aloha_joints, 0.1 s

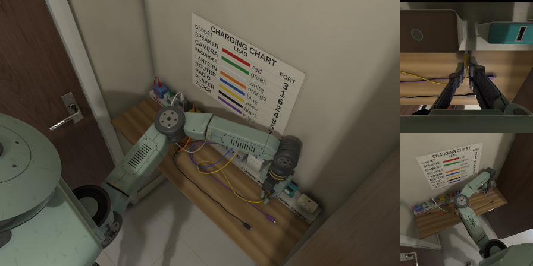R joints -17 106 92 84 69 92 -69, 717 -254 35, -8 0 -100, 2 -100 0, 9. Torso joints 612. Base. Camera 232 -410 960, 43 44 -79, 73 -69 1
[-0.291, 1.851, 1.597, 1.470, 1.211, 1.606, -1.199, 0.08, 0.612, 0.000, 0.000, 0.000]

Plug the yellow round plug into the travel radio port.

[-0.292, 1.867, 1.591, 1.468, 1.218, 1.605, -1.206, 0.06, 0.612, 0.000, 0.000, 0.000]
